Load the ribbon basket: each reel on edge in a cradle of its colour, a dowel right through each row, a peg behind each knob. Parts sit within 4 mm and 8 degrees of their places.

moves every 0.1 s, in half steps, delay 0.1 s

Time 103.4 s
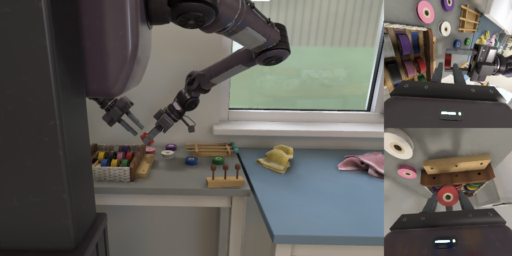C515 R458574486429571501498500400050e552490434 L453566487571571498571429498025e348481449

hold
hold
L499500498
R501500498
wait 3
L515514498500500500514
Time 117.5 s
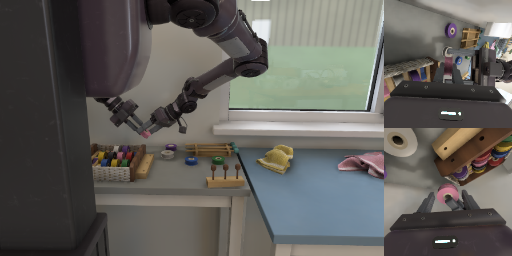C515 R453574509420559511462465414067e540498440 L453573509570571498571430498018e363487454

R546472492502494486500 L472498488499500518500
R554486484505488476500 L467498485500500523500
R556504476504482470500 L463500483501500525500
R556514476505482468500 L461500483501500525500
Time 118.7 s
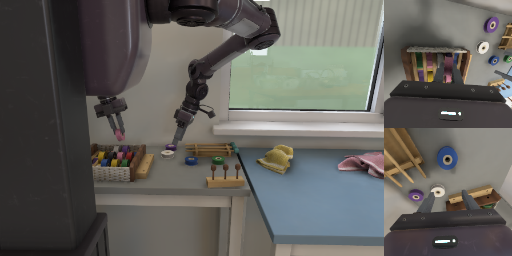C515 R488581497468595498481492402067e546479442 L430573501524597500597476498018e362470456

R550530479505482468500 L461502483501500527500
R547534480505484466500 L463504485499500525500
R536532483506486472500 L468506487500500521500
R520526489503490480500 L480510490500500515500
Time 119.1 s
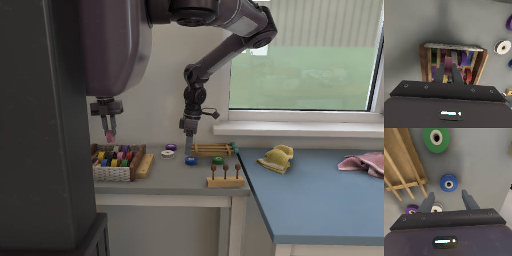C515 R499588492492600499493499400067e544478443 L421574498505600500600495498018e366467458

R508516494501494488500 L489510495
R502506499 L495506496499500502500
hold
hold
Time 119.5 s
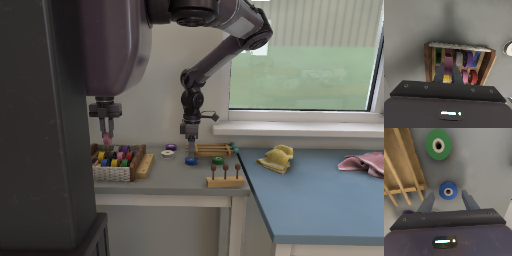C515 R501591492500600500497500400067e542479445 L420576497500600500600500498018e368468458

hold
hold
R499508498 L499522498
R499518498 L499546498
R499526498 L499554498
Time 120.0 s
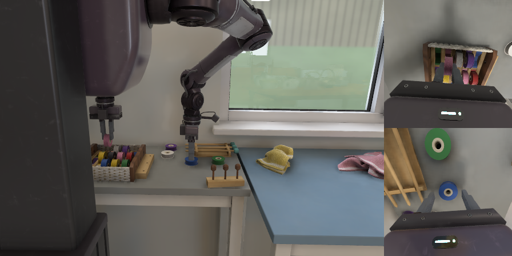C515 R501593492500600500497500400067e541480445 L420579497500600499600500498018e369469458

R499528498 L500548500
R499522496 L499534498
R499512498 L499518498
L499508498
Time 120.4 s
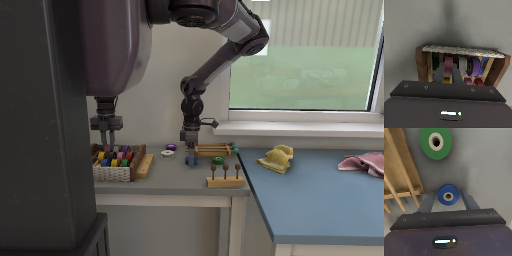C515 R501598492500600500497500400067e539483446 L420589498500600499600500498018e372475459

R499500498
hold
hold
R501498498501500498460 L499498498500500500510
R501498498501500498460 L499498498500500500506
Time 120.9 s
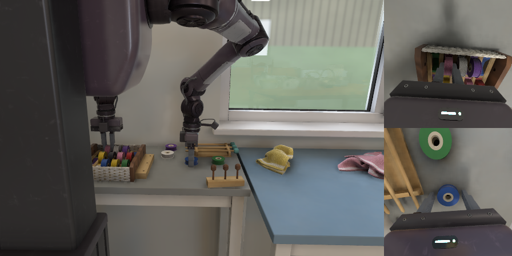C515 R501599492500600500497500400067e539484446 L420589498500600500600500498018e372476459

R499498498500500500460
hold
R499498498500500500460
R499498498500500500490
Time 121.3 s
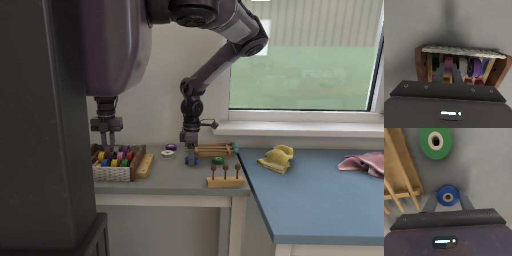C515 R501599492500600500497500400051e539484446 L420589498500600500600500498018e372476459

R499498498500500500490
R499498498500500500490
R499494498 L499494498
R490474497500500506500 L501470496501500498500
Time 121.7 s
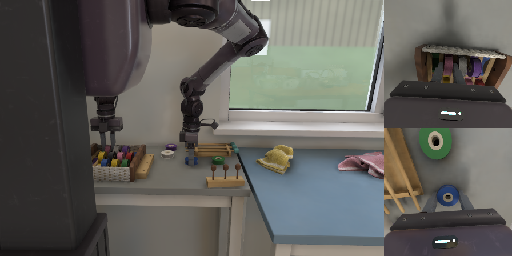C515 R501599492500600500497500400051e539484446 L420589498500600500600500498024e372476459

R480454498501500513500 L507446498502500494500
R461452499502500523500 L522444496501500482500
R444458501502500532500e520490489 L540458492498500468500
R435464501500500535500 L548468493500500465500e462498487
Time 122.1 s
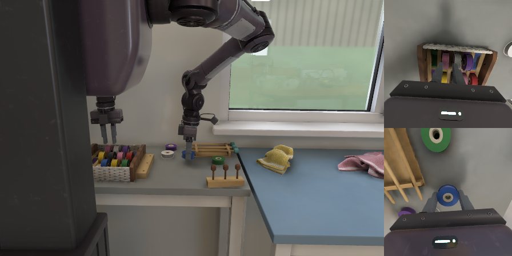C515 R496591492490599501497500400051e543481443 L422580497507600500600493498024e367472458

R433468502500500535500 L552472494500500463500
R431470501500500535500 L555474495498500462500
R432470500500500535500 L556478493498502462500
R432470500500500535500 L556476493500502463500
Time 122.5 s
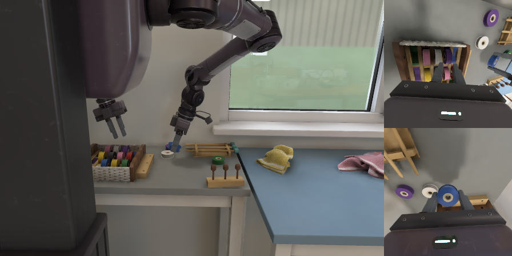C515 R482584493464593501497500400051e547481440 L434574496534594499594466498024e358473455

R432470500500500535500 L555476490500500463500
R433470502500500535500 L554476492500498463500
R435472501501500534500e494518498 L552476492500500465500
R451478499501500527500 L541482493499500473500
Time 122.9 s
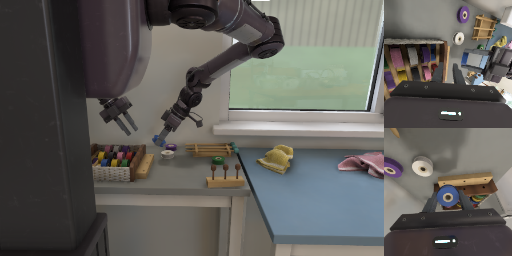C515 R467578494440580502497500400051e549486438 L446569495559581499581441498024e353479452

R467484499501500519500 L526488497501500482500
R486490498 L511494497501500490500
R496496499 L503496497
hold
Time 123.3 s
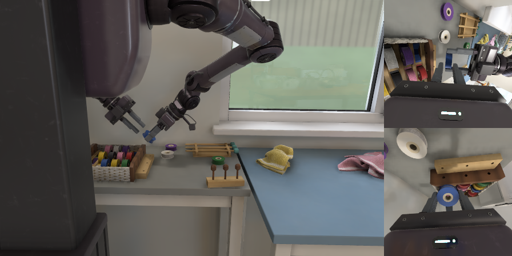C515 R459574494429570502497500400051e548488438 L453566494571571498571429498024e351483450

hold
L515514500500500500514
L529528500
L530528498
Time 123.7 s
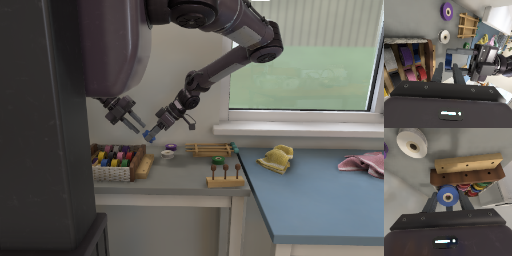C515 R459574494429571502497500400051e548488438 L454568494571571498571429498024e353484451

L523520498
L511510497
hold
hold
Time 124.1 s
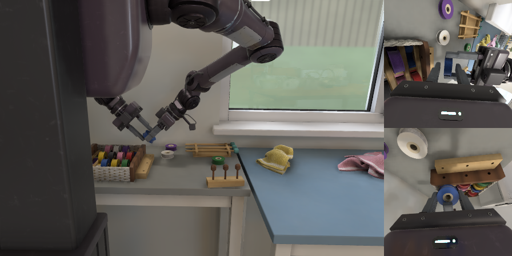C515 R459575494429571502497500400051e548488438 L460573494571571498571429498038e357487452

hold
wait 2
L501498498500500500462
hold
L499498498
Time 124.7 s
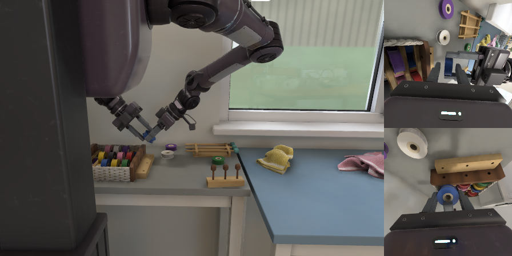C515 R459575494429571502497500400051e548488438 L460573494571571498571429498038e357487452

hold
hold
hold
hold
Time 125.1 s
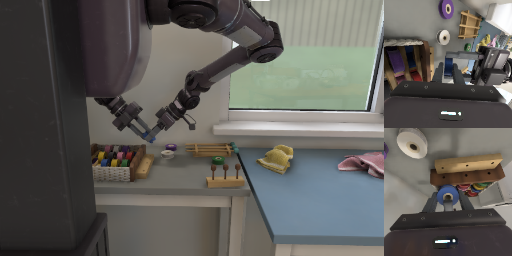C515 R459574494429571502497500400051e548488438 L460573494571571498571429498018e357487452

hold
hold
hold
R499498498500500500517
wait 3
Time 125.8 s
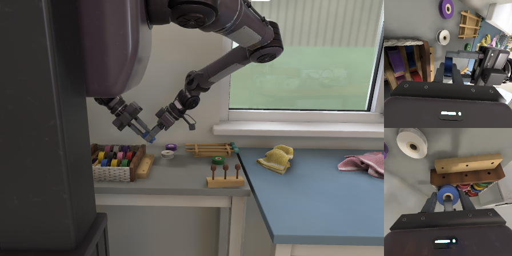C515 R459574494429571502497500400062e548488438 L460573494571571498571429498018e357487452

hold
hold
R513488497501500498500 L496498499501500504500
R536470498500500494500 L490500499500500515500
R565472497500500485500 L485500500501500525500
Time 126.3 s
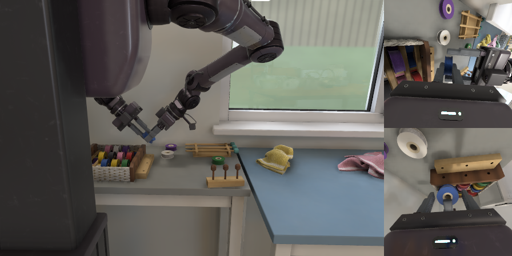C515 R460574494430571502497500400068e549487437 L459573494570572498572430498018e358487452

R592492499501500473500 L481498501502500532500
R604512498500500465500 L479500502501500534500
R606524499498500464500e503472503 L476500504501500534500
R606530501500500465500e498476506 L477500502499500533500e550464520
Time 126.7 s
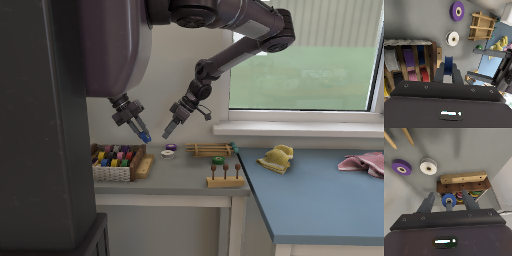C515 R479572494444583502497500400068e554480434 L456573495553585499585447498018e363480456

R606532501500498463500e494480507 L477500502500500535500
R606530499500500463500 L474498503500500535500
R607532497500500463500 L475500501501500534500
R606534499498500462500 L475500501501500534500
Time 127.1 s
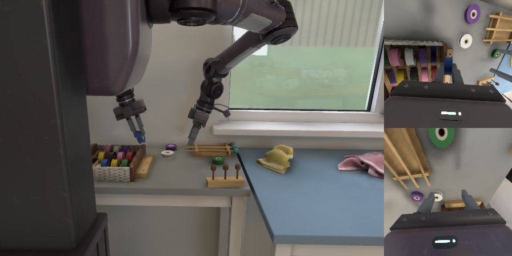C515 R503579494468595501497500400068e555476434 L451573496529596499596471498018e374473459

R600540499498500462500 L475504501501500534500
R579542499500500469500 L481506501500500529500
R549538497500500477500 L488510499501500519500
R521524498500500485500 L492506498501500511500
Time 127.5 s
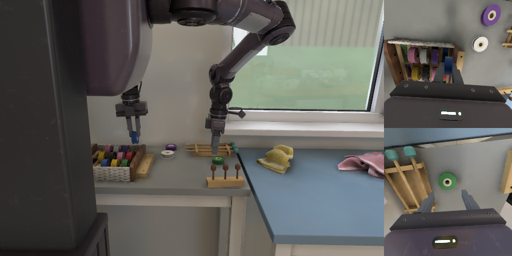C515 R525588494494600500497500400068e553476436 L446574497504600500600496498018e387470460

R505508497
L497500497
R497498497
hold
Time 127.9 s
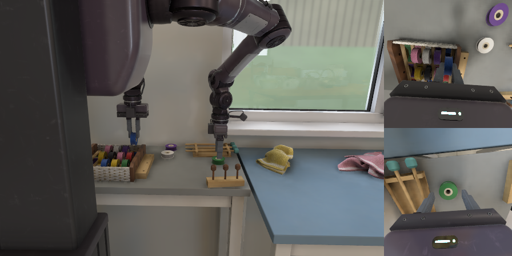C515 R528591494500600500497500400068e551478437 L445575497500600500600500498018e390470460

hold
hold
hold
hold
R497506497 L497522497
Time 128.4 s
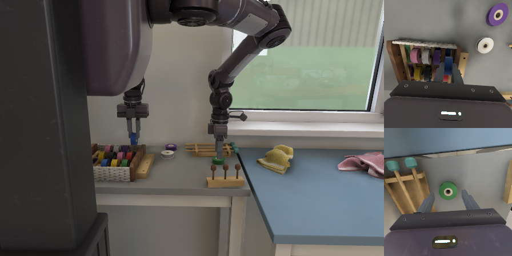C515 R528591494500600500497500400068e551478437 L445576497500600500600500498018e390470460

R497518497 L497546497
R499526498e484512514 L499554498
R498526499 L499548498
R499520498 L497534497
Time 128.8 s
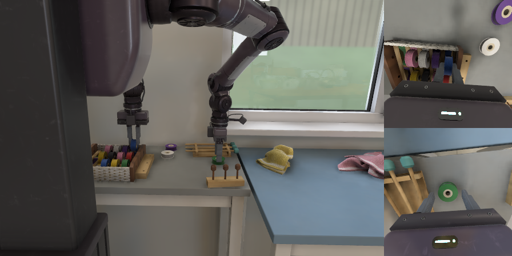C515 R528595494500600500497500400068e550479439 L445584497500600500600500497018e393476460

R499512498 L499518498
L499506498
hold
R499498498
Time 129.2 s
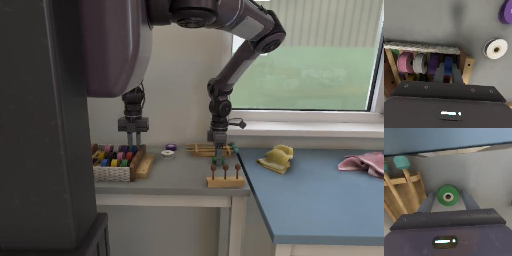C515 R528599494500600500497500400068e548481439 L445589497500600500600500498018e394479459

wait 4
L497498497
hold
hold
R499498498500500500460 L499498498500500500510
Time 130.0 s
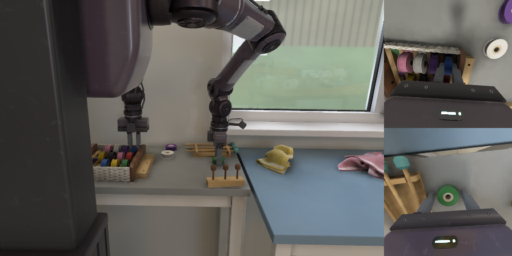C515 R528599494500600500497500400068e548481439 L445589497500600500600500497018e394479459

R499498498500500500460 L499498498500500500507
R497498497500500500460
hold
L499498498
R499498498500500500460
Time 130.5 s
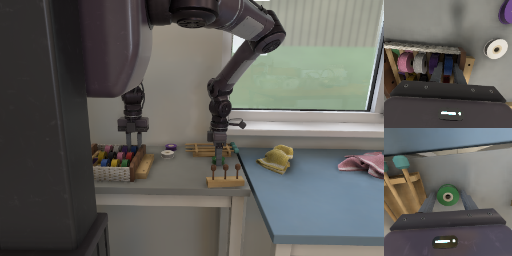C515 R527599494500600500497500400055e548481439 L445589497500600500600500498025e394479459

R499498498500500500490
R499498498500500500490
R497494497502500501490 L497494497
R484472498501502504500 L499470498501500498500
R465448499499504512500 L499448496500500494500
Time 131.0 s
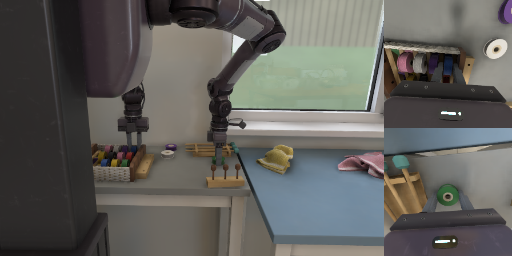C515 R527599494500600500497500400050e549481439 L445589497500600500600500497025e394479459

R433446496496506522500 L504452495499500481500
R406456494496510530500 L508466494500500469500
R391466495495512534500 L507474496500500463500
R388472498496512536500e495512503 L510474494498500462500
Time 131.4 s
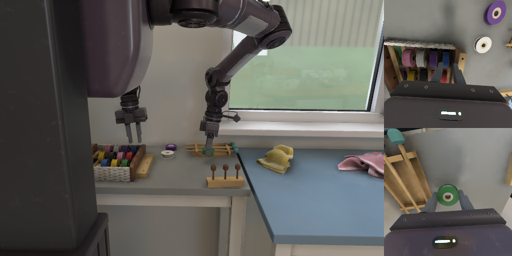C515 R514588493484599499492498400050e551479437 L447580496513599500599487498025e382474460

R388472498496510536500e493512504 L512474493498500462500
R391472496496510536500e493518504 L514472494500500463500e440510483
R393472497496512536500e491522502 L512472493500500463500
R391470496496512536500 L513474491500500463500
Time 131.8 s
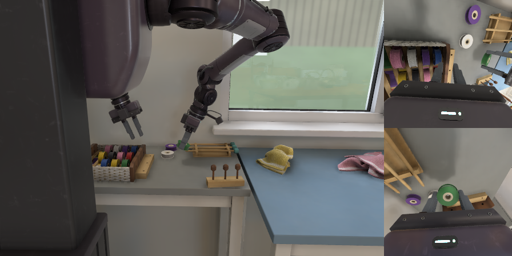C515 R489582494458591498485491401050e551481437 L449574496541591499591459498025e366476457

R391470496497510534500 L513474491498500462500
R397472498497510532500 L510474493500502465500
R419476498499508527500 L508478494500500471500
R447484498499506518500 L505484495499500481500
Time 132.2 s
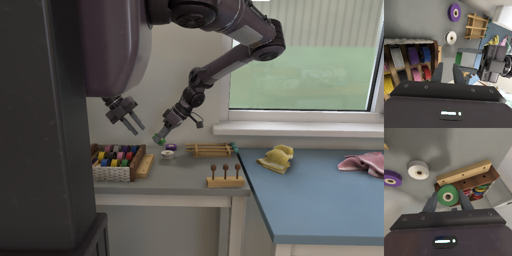C515 R466576494436577500480484403050e549488437 L452568494564577498577436498025e354481452

R476492497499504510500
L501498498501500498500
hold
hold
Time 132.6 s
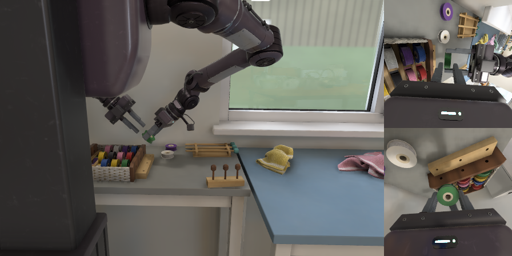C515 R459574494429571502479482404050e548490437 L453566494571571498571429498025e351482450

hold
hold
L514514496500500500514
L528528495
L530530496
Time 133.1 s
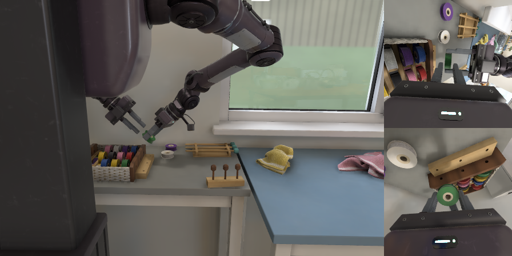C515 R459574494429571502479482404050e548490437 L454568494571571498571429498025e352483451

L523522498
L511510497
hold
hold
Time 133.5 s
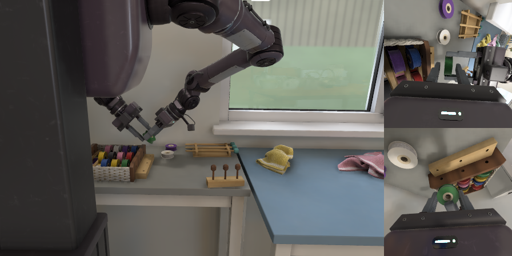C515 R459575494429571502479482404050e548490437 L459573494571571498571429498039e357487452

hold
hold
L499500498500500500462
hold
hold
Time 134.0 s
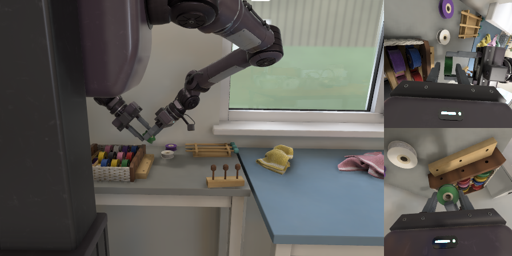C515 R459574494429571502479482404050e548490437 L459573494571571498571429498039e357487452

hold
L499498498
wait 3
R499498498500500500517
hold
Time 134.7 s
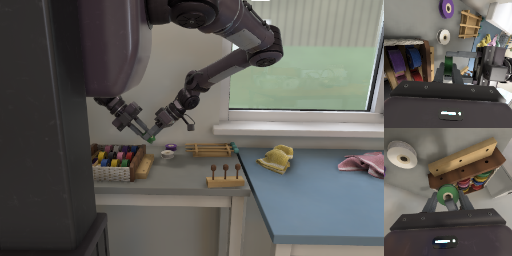C515 R459574494429571502479482404050e548490437 L459573494571571498571429498018e357487452

hold
hold
hold
hold
R509490498 L488498499500500506500
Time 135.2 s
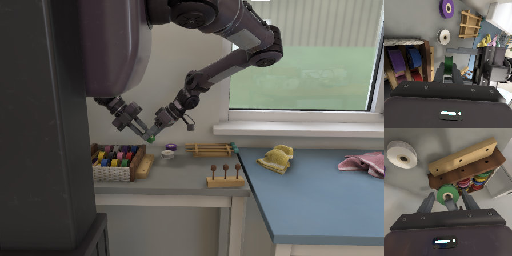C515 R459574494429571502479482404067e548490437 L459573494571571498571429498018e357487452

R523474498501502498500 L467498499500500515500
R536472512502508494500 L446498501500500523500
R540486536503516488500e502484507 L433498502500500529500
R536506556502520486500e487488517 L429498503501500534500
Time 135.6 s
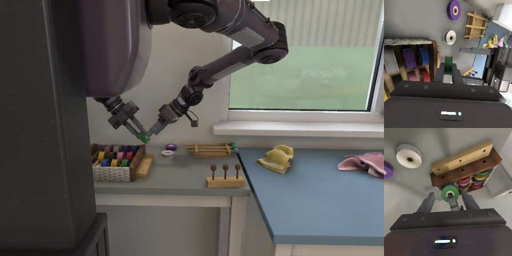C515 R464571495431572504476482405067e551488434 L453573494563578498578437498018e356483453

R529520566502522484500 L426500504500500535500
R523528567500522484500 L426500504500500535500
R519528566502522484500 L426498504501500534500
R520530564502522484500 L427496502501500534500e516464511
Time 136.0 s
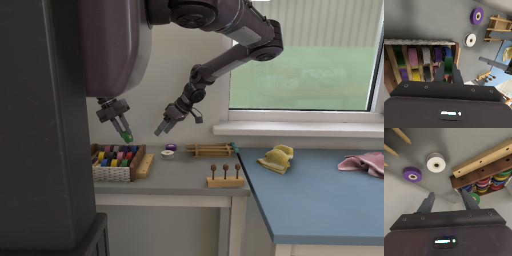C515 R471574509441579515459487410067e547487439 L437573496541591499591459498018e356474454

R520532564502524484500 L427496502500500535500e521468512
R518536561503524482500 L427498502500500535500e524474511
R517542557503522482500 L427502502499500533500e528480510
R515540544504520487500 L437508503500500529500
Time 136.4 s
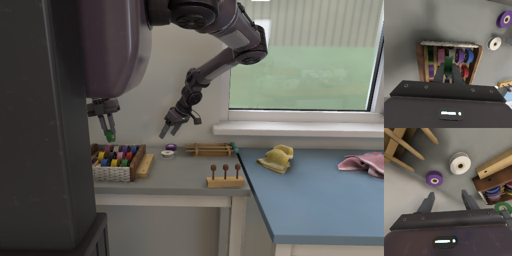C515 R475582524455586525443494418067e538490445 L421572497516599500599484497018e359467455

R510534524503514490500 L461514499501500519500
R504520507502508494500 L482512497501500511500
R502506499
L499498498
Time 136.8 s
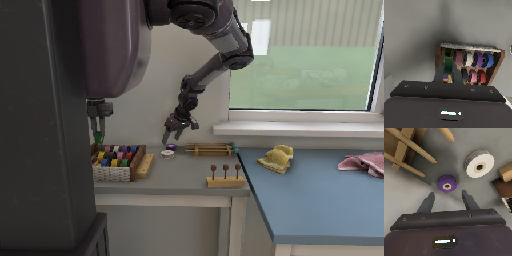C515 R478590531465588531434500425067e531493448 L411575498500600500600500497018e362466456

R499498498
hold
hold
hold
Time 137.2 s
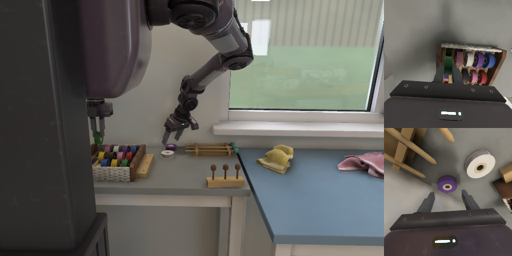C515 R478590531465588531434500425067e531493448 L411575498500600500600500497018e362466456

hold
R501498496 L501500496
hold
R501498496 L501500498
hold
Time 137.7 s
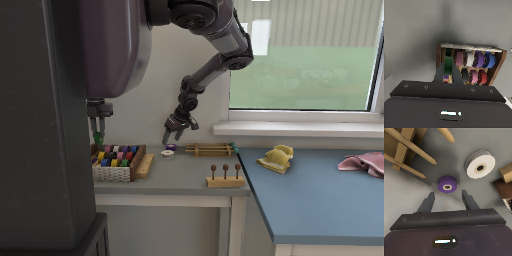C515 R478590530465588531434500425067e531493448 L411575498500600500600500497018e362466456

hold
R499506498 L499522498
R499516498 L499546498
R499526498 L499556498
R501528498 L501550498
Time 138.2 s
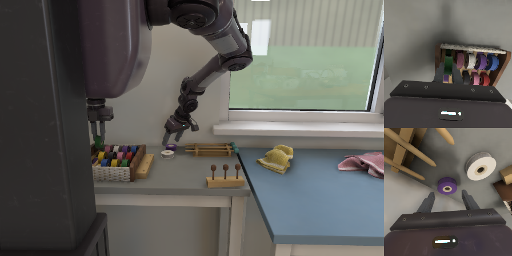C515 R478592530465588531434500425067e530495448 L411581497500600500600500498018e364469457

R501522496 L499534496
R501512496 L499518498
L501506498
hold
